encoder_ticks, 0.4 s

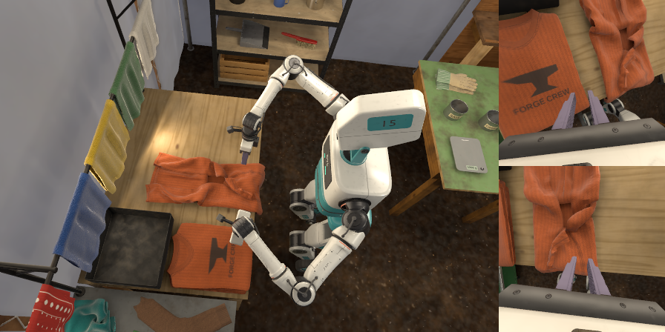R joints 110 34 -111 102 -74 68 71, 469 -109 926, 5 15 -99, -15 -98 -16, 27. L joints 65 53 -54 103 -94 94 35, 478 223 926, 8 -27 -96, -19 -95 26, 30. Torso joints 335. Base. Camera 476 631 2304, -2 -46 -89, -100 -7 6
3295,2438,781,3204,1201,2824,2855,27,2782,2646,1438,3221,982,3114,2447,30,335,0,0,2048

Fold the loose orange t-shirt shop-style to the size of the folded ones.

3285,2576,787,3227,1198,2827,2702,27,2783,2646,1438,3221,982,3114,2448,30,335,0,0,2048
